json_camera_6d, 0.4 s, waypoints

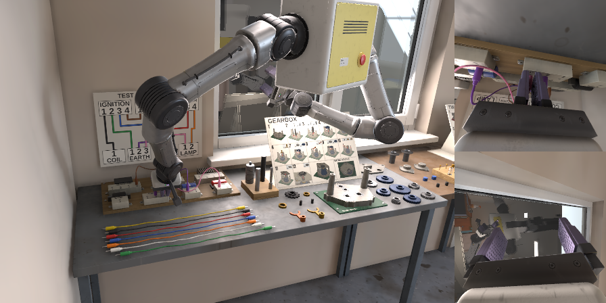R 159 -289 1435, -73 -63 26, 12 -49 -86, 94. L -227 141 1301, -21 59 78, -94 10 -32, 9. Base. Camera 1411, 3 -94 -35
{"right": {"position": [0.159, -0.289, 1.435], "rotation": [-0.669, 0.603, -0.435, 0.118, -0.491, -0.863], "gripper": 0.094}, "left": {"position": [-0.227, 0.141, 1.301], "rotation": [0.268, 0.804, -0.531, -0.941, 0.100, -0.323], "gripper": 0.009}, "base": [0.000, 0.000, 0.000]}

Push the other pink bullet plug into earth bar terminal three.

{"right": {"position": [0.159, -0.289, 1.436], "rotation": [-0.669, 0.603, -0.434, 0.118, -0.491, -0.863], "gripper": 0.094}, "left": {"position": [-0.225, 0.150, 1.302], "rotation": [0.272, 0.795, -0.542, -0.940, 0.098, -0.327], "gripper": 0.000}, "base": [0.000, 0.000, 0.000]}
